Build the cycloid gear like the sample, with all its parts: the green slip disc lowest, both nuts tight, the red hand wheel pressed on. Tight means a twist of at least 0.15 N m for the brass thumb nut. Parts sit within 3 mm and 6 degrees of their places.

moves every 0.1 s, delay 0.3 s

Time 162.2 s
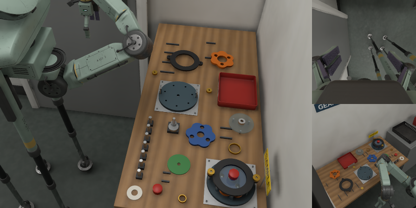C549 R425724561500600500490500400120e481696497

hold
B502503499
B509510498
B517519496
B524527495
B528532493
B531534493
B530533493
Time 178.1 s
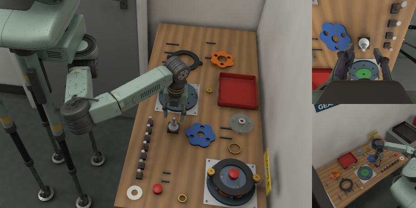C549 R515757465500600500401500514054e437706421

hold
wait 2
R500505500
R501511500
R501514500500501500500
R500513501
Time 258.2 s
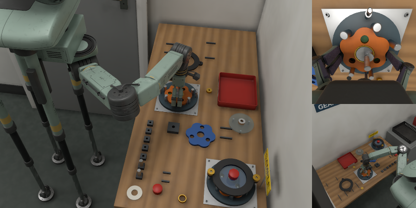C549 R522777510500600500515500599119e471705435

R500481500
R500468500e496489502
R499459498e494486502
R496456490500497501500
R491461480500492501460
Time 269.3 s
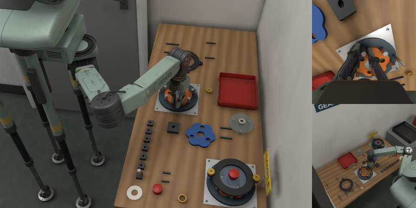C549 R520771496500600500417500555019e459706428

R500480499
R499466496
R496459491500499500540
R489468476500497501540
R483481460500495501540
R480493451500494500540
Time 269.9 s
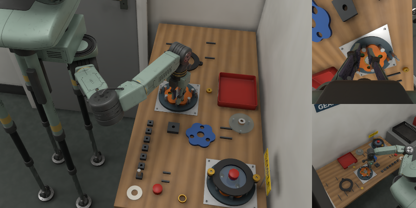C549 R519762495500600500417500555019e457702429

R479499450500494500536
R479501450500494501500
R479501450500494501500
R479500449499493500500e456506497
R478500449499493500500e457497502
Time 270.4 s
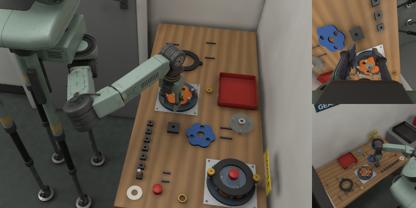C549 R511752474501600501412500548049e437704422

R479500450499494501500e463501502
R479500450499494501500e467506502
R479501449500494500500e467495507
R479500450500494500500e471493508
R479499450499494500500
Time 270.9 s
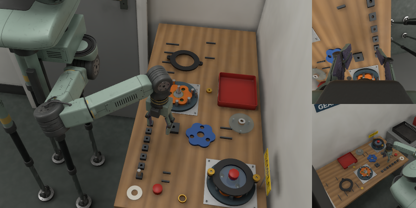C549 R498752443500600501406500535068e411709420

R479501449499494500500
R479501450499494501500e484492507
R479501451499494501500e487489507
R481502454499494500500e491500503
R484508460499495500500e493509500
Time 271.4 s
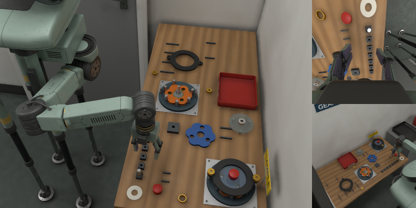C549 R488752418501600501403500525068e399709423

R489518473499497500500e495511499
R494526485499498500500
R498531494
R500530498
R500525500
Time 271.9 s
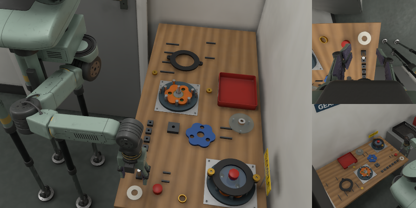C549 R479756395500600501401500516068e394710424

R500516501
R500508501
hold
R500500500
hold
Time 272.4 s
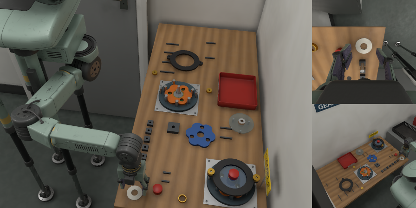C549 R478770394500600500401500515068e393717423

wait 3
R500509500
R500517500
R500518500
R500513500
R500508500
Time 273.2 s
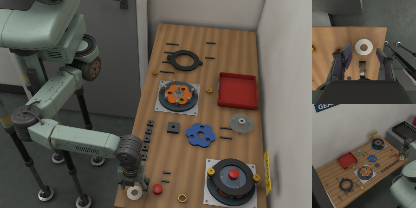C549 R478774394500600500401500515068e393718423

hold
hold
R500500500500500500476
hold
hold
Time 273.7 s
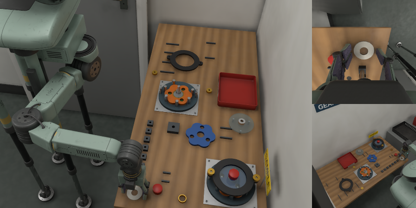C549 R478779394500600500401500515068e393721423

hold
hold
hold
hold
hold
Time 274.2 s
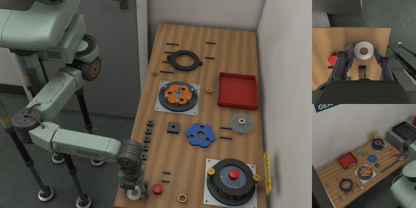C549 R478779394500600500401500515056e393721423

R500499500
R500492500
R500484500
R500483500
R501485500
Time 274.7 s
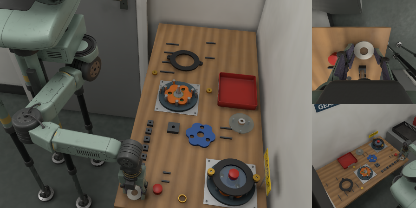C549 R478777394500600500401500515055e393720423

R500492500
R500498500
R500500500
hold
R500498500
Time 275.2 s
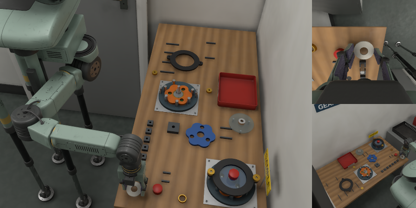C549 R478771394500600500401500515055e393717423

R500491500
R500481500
R501467503
R504459509
R510468525
R516482541
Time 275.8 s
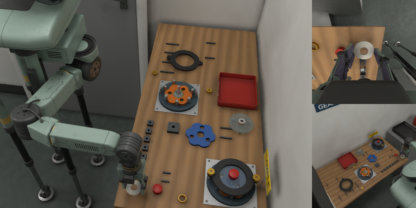C549 R478767394500600500401500515055e393715424

R519494549
R520498551
R520500552
R520500552
R519501550
